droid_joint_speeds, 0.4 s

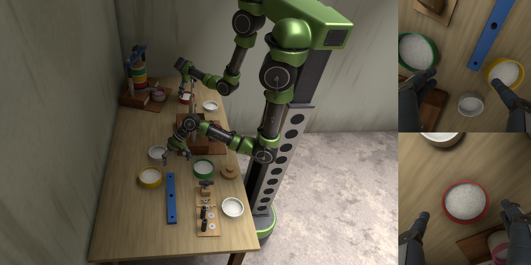R joints 44 3 92 -40 -91 -96, 328 -554 87, 0 0 -100, 64 77 0, 126, tips 0 -74 145, 12 73 147, -12 73 147. L joints -25 -12 114 -28 -73 -135, 423 116 129, 0 0 -100, 95 32 0, 101, tips 0 59 146, 12 -59 147, -12 -59 147. Torso joints 649. Base. Camera 454 1000 1135, -11 -73 -68, -99 10 6

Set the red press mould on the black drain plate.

[-0.01, 0.02, -0.28, -0.02, 0.19, 0.17, 0.00, 0.000, 0.000, 0.000, 0.000, 0.000, 0.000, 0.000, 0.000, 0.000, 0.00, 0.00, 0.00, 0.00, 0.00, 0.00, 0.20, 0.000, 0.000, 0.000, 0.000, 0.000, 0.000, 0.000, 0.000, 0.000, 0.000, 0.000, 0.000, 0.000]
